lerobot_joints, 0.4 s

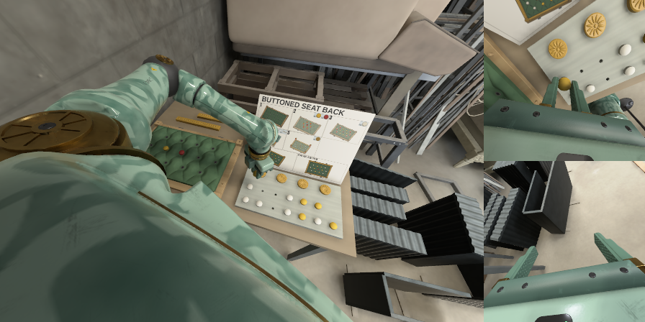R joints -30 18 4 45 19 32 21, 77 -500 655, 64 -37 -67, -65 -74 -21, 110. L joints 80 51 -109 116 92 -80 75, 362 229 951, 0 -1 -100, -31 -95 1, 23. Torso joints 454. Base. Head 43 54. Camera 86 50 1481, 43 40 -81, 68 -73 0
{"right_j1.pos": -30.0, "right_j2.pos": 18.1, "right_j3.pos": 4.3, "right_j4.pos": 45.5, "right_j5.pos": 19.4, "right_j6.pos": 32.1, "right_j7.pos": 21.5, "right_grip.pos": 100, "left_j1.pos": 79.5, "left_j2.pos": 51.5, "left_j3.pos": -108.7, "left_j4.pos": 115.9, "left_j5.pos": 91.5, "left_j6.pos": -80.3, "left_j7.pos": 75.0, "left_grip.pos": 21, "t1.pos": 453.7, "forward.pos": 0.0, "left.pos": 0.0, "turn_left.pos": 0.0, "pan.pos": 42.8, "tilt.pos": 54.4}

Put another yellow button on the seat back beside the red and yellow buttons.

{"right_j1.pos": -30.0, "right_j2.pos": 18.1, "right_j3.pos": 4.3, "right_j4.pos": 45.5, "right_j5.pos": 19.4, "right_j6.pos": 32.0, "right_j7.pos": 21.5, "right_grip.pos": 100, "left_j1.pos": 78.3, "left_j2.pos": 68.4, "left_j3.pos": -108.2, "left_j4.pos": 117.1, "left_j5.pos": 90.9, "left_j6.pos": -76.6, "left_j7.pos": 57.9, "left_grip.pos": 0, "t1.pos": 453.7, "forward.pos": 0.0, "left.pos": 0.1, "turn_left.pos": 0.0, "pan.pos": 42.8, "tilt.pos": 54.4}
